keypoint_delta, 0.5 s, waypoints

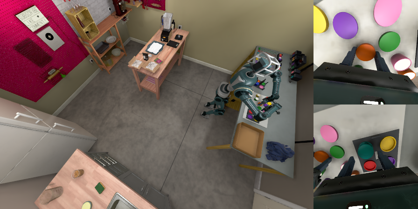R 1361 1387 486, 1 100 0, -48 0 -88, 69. L 1458 1446 644, -1 100 0, -90 -1 -45, 54. Base. Camera 1476, -4 91 42, 100 4 0

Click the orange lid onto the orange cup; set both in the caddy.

R478485458499499500499499500 L447454487515501496484500508 B500500500
